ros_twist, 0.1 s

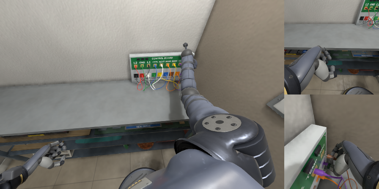R 516 -797 169, 44 -26 -86, -52 -86 -1, 2, tips 18 34 107, 19 56 108, 6 46 62, -10 44 56, -22 42 50. L 412 182 89, -10 -56 -82, -98 18 0, 13, tips 17 -27 107, 17 -67 107, 7 -44 74, -10 -40 66, -22 -39 60. Base. Head -34 46. Camera 116 -46 604, 57 -39 -72, -56 -83 0

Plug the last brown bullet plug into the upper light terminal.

right_twist: {linear: {x: 0.018, y: -0.011, z: 0.003}, angular: {x: 0.00, y: 0.00, z: 0.00}}
right_gripper: {position: 0.000}
right_thumb: {thumb_x: 0.000, thumb_y: 0.000, thumb_z: 0.000}
right_index: {index_x: 0.000, index_y: 0.000, index_z: 0.000}
right_middle: {middle_x: 0.000, middle_y: 0.000, middle_z: 0.000}
right_ring: {ring_x: 0.000, ring_y: 0.000, ring_z: 0.000}
right_little: {little_x: 0.000, little_y: 0.000, little_z: 0.000}
left_twist: {linear: {x: 0.000, y: 0.000, z: 0.000}, angular: {x: 0.00, y: 0.00, z: 0.00}}
left_gripper: {position: 0.013}
left_thumb: {thumb_x: 0.000, thumb_y: 0.000, thumb_z: 0.000}
left_index: {index_x: 0.000, index_y: 0.000, index_z: 0.000}
left_middle: {middle_x: 0.000, middle_y: 0.000, middle_z: 0.000}
left_ring: {ring_x: 0.000, ring_y: 0.000, ring_z: 0.000}
left_little: {little_x: 0.000, little_y: 0.000, little_z: 0.000}
cmd_vel: {linear: {x: 0.000, y: 0.000}, angular: {z: 0.00}}
head: {pan: 0.00, tilt: 0.00}
